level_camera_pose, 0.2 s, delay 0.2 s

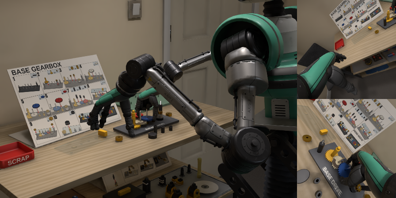R -7 536 1591, 1 100 -1, -92 1 38, 29, tips 15 16 124, 15 76 125, 7 44 72, -10 41 64, -21 39 58. L -95 406 1099, 0 100 0, 80 0 -59, 96, tips 15 12 123, 21 -106 124, 4 -106 125, -13 -107 122, -28 -104 102. Base. Camera 580, 0 28 96, 100 0 0
R498634648501600499408501538029t500500500i500500500m500500500r500500500l500500500 L476601525500600500580500441096t500500500i500500500m500500500r500500500l500500500 B500500500

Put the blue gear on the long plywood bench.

R498625648501600499408501538013t501517497i501481496m500500495r500500496l500500497
